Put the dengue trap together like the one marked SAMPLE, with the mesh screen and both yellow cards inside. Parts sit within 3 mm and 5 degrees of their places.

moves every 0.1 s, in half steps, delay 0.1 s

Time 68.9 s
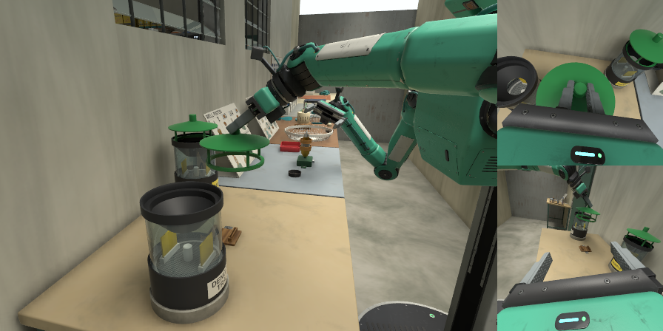C518 R564541514448506415421459546110e656606564 L487528413425561524530500596023e574495319

L456462416500502500500e533506467
L454472412e529510471
L454484410500502502500
L456502408
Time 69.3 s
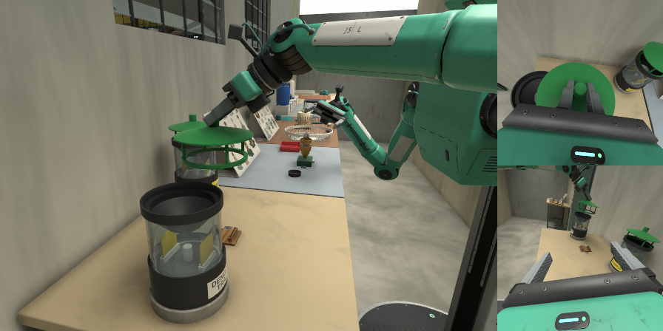C518 R564541514448506415421459546110e656606564 L477523394425561525531500595023e581497312

L456518412
L458524418500502500500
L465524429
L480524457e506508494
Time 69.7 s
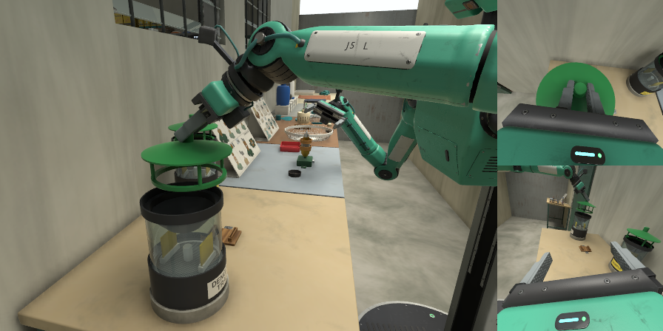C518 R564541514448506415421459546110e656606564 L468528376425561526532499595023e585502308

L495522482
L502512498
L504504502
hold
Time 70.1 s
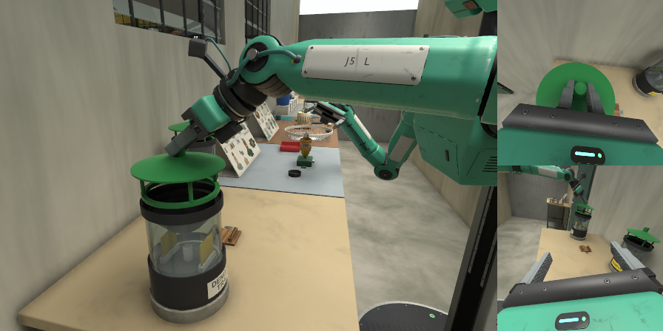C518 R564541514448506415421459546110e656606564 L467531374425561526532500595023e585503308

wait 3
L502496504
hold
L504496504
hold
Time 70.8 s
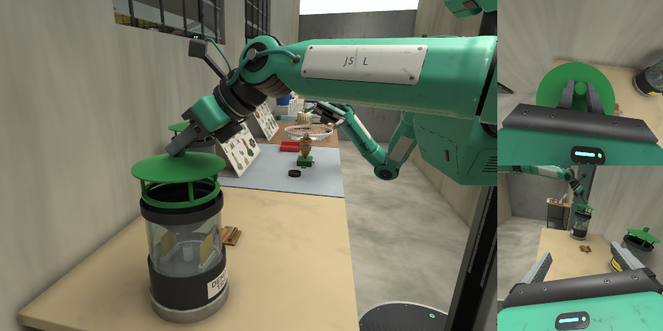C518 R564541514448506415421459546110e656606564 L467531374425561526532500595023e585503308

hold
hold
L502500500
L502504500
L502508498
